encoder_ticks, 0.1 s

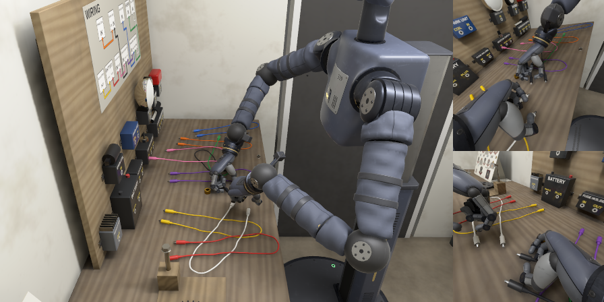R joints 49 47 -93 102 49 -19 50, 425 -58 -3, -24 45 -86, 88 47 0, 11, tips 17 28 106, 17 65 108, 7 43 74, -10 40 66, -21 39 59. L joints 11 37 -43 121 46 -60 14, 359 51 48, -23 -25 -94, -74 67 1, 15, tips 17 -25 107, 17 -68 108, 6 -43 74, -10 -40 66, -21 -39 59. Torso joints 753. Base. Camera 466 983 781, -3 -86 -51, -100 3 1
2608,2578,987,3207,2608,1834,2616,11,17,28,106,17,65,108,7,43,74,-10,40,66,-21,39,59,2172,2473,1562,3420,2575,1364,2209,15,17,-25,107,17,-68,108,6,-43,74,-10,-40,66,-21,-39,59,753,0,0,2048

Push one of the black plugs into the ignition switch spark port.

2613,2575,981,3202,2618,1834,2612,5,17,32,106,18,61,108,7,43,74,-10,40,66,-21,39,59,2173,2472,1563,3419,2576,1363,2209,15,18,-25,107,17,-69,108,6,-44,73,-10,-40,66,-21,-39,60,753,0,0,2048
